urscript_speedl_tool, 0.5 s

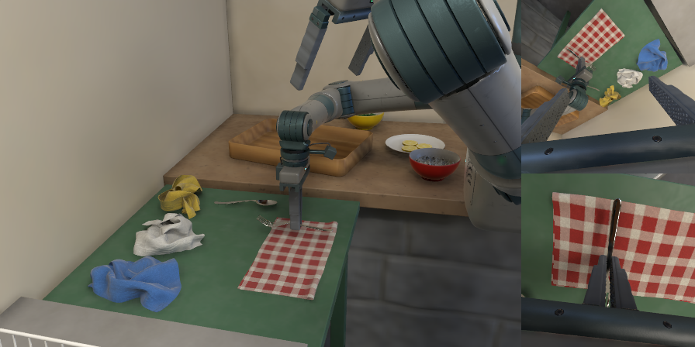R 63 648 1185, 0 100 0, -28 0 -96, 7. L 107 203 896, -29 88 37, -78 0 -62, 128. Base. Camera 694, -2 39 92, 100 4 0

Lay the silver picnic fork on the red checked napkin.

speedl(in_tool([0.008, 0.002, 0.018, 0.00, 0.00, 0.00]), a=5) # right
rq_move(254) # right
speedl(in_tool([0.000, 0.000, 0.000, 0.00, 0.00, 0.00]), a=5) # left
rq_move(0) # left
set_base([0.000, 0.000, 0.000])
